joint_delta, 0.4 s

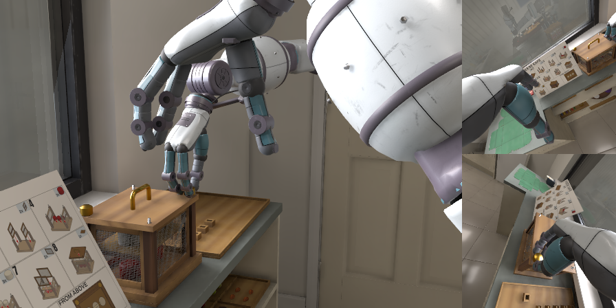R joints 132 35 -102 103 105 -50 -8, 693 38 188, -2 -4 -100, 29 96 -5, 16, tips 19 39 154, 35 76 155, 9 76 154. L joints 11 79 65 120 90 -103 19, 460 546 410, 0 1 -100, -100 2 0, 119, tips 21 14 152, 30 -130 154, 6 -130 154. Torso joints 428. Base. Camera 230 1171 543, 30 -93 -23, -95 -31 0

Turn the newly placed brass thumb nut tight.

R573489425581257508999485t505511497i498493498m500496499
